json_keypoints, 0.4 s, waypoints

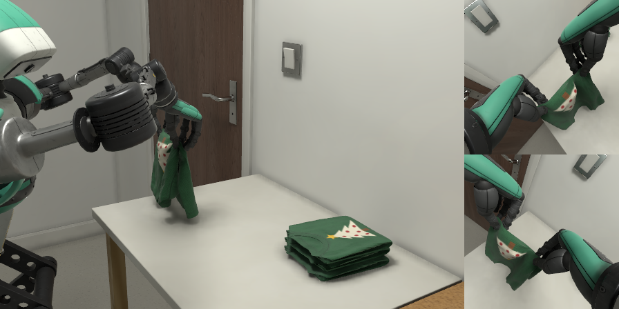R 490 85 212, -3 14 -99, 90 44 4, 0, tips 20 37 125, 21 53 127, 3 51 125, -13 47 122, -28 49 110. L 467 204 211, 2 -15 -99, -100 9 -4, 2, tips 11 -34 125, 21 -50 126, 5 -53 127, -13 -49 123, -28 -49 109. Base. Camera 285 -1195 593, 24 92 -30, 97 -25 1
{"right": {"points": [493.5, 68.0, 330.6, 480.9, 80.9, 211.5, 499.0, 89.7, 212.3], "thumb": [19.8, 37.1, 125.3], "index": [21.4, 53.5, 126.6], "middle": [2.9, 50.9, 124.8], "ring": [-12.6, 46.8, 121.7], "little": [-27.7, 48.6, 109.6]}, "left": {"points": [464.8, 222.2, 329.3, 456.3, 205.2, 210.3, 478.6, 203.3, 211.0], "thumb": [11.4, -34.3, 124.7], "index": [21.3, -50.3, 125.7], "middle": [5.3, -53.0, 126.6], "ring": [-13.2, -48.7, 122.6], "little": [-28.0, -48.9, 109.3]}, "base": [0.0, 0.0, 0.000]}

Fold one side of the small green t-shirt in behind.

{"right": {"points": [494.1, 67.7, 330.0, 481.5, 80.8, 211.0, 499.5, 89.5, 211.7], "thumb": [20.2, 75.9, 105.3], "index": [18.5, 28.3, 114.5], "middle": [4.3, 42.7, 120.7], "ring": [-12.6, 46.7, 121.7], "little": [-27.6, 48.5, 109.6]}, "left": {"points": [465.2, 221.6, 329.5, 457.8, 204.5, 210.5, 477.7, 202.8, 211.2], "thumb": [19.4, -72.6, 106.2], "index": [18.6, -28.0, 114.8], "middle": [4.7, -40.6, 119.5], "ring": [-12.7, -46.7, 121.7], "little": [-27.9, -48.9, 109.3]}, "base": [0.0, -0.2, 0.000]}
